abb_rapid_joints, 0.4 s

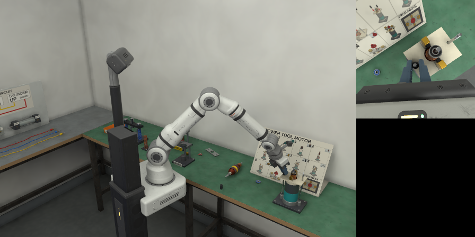R joints 48 36 96 32 25 125, 542 -455 985, 46 -16 -87, -33 -94 0, 14. Torso joints 528. Base. Camera -795 -1213 1899, 59 71 -38, 77 -64 -3
MoveAbsJ [47.7,35.9,96.2,32.1,25.3,125.1], vmax, fine, tool0;
g_MoveTo 13.9;
Set_torso [528.3];
Set_base [0.0,0.0,0.0];

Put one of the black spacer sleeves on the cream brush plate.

MoveAbsJ [47.7,35.9,96.1,31.8,25.5,125.4], vmax, fine, tool0;
g_MoveTo 32.9;
Set_base [-0.1,0.0,0.0];
